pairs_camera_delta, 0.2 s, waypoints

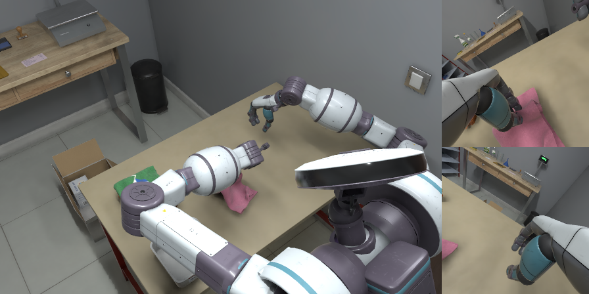R 162 -93 1703, -5 74 67, -68 -52 52, 35, tips 22 30 153, 30 86 154, 6 86 155. L 33 118 1622, 5 70 72, 76 44 -48, 4, tips 21 -40 154, 29 -64 155, 6 -64 155. Base. Camera 1307, -5 -71 -70

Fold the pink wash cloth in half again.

R: position x=+0 y=+0 z=+0 rotation rx=+0.1 ry=+0.0 rz=-0.1 thumb thumb_x=+0 thumb_y=+0 thumb_z=+0 index index_x=+0 index_y=+0 index_z=+0 middle middle_x=+0 middle_y=+0 middle_z=+0 | L: position x=-1 y=-6 z=-5 rotation rx=-0.3 ry=-0.7 rz=-0.6 grip=-4 thumb thumb_x=+1 thumb_y=-19 thumb_z=-5 index index_x=+0 index_y=+12 index_z=-5 middle middle_x=+0 middle_y=+8 middle_z=-3 | base forward=+0 left=+0 turn_left=+0.0
